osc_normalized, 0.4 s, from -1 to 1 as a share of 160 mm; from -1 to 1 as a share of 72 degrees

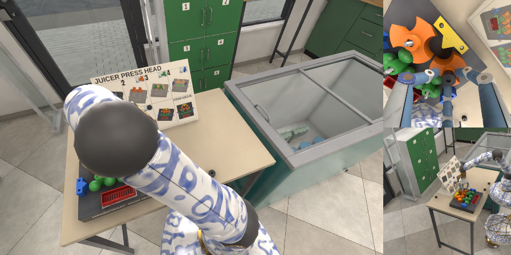R 443 249 115, 0 0 -100, 26 -97 0, 35, tips 0 -26 146, 22 13 146, -21 14 146. Base. Head -21 51. Camera 11 124 692, 59 -22 -78, -35 -94 0

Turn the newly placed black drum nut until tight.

[0.002, -0.008, -0.004, -0.002, -0.001, 0.711, 0.42, 0.000, -0.010, 0.001, 0.002, 0.000, 0.003, -0.005, -0.006, 0.006, 0.000, 0.000, 0.000, 0.000, 0.000]
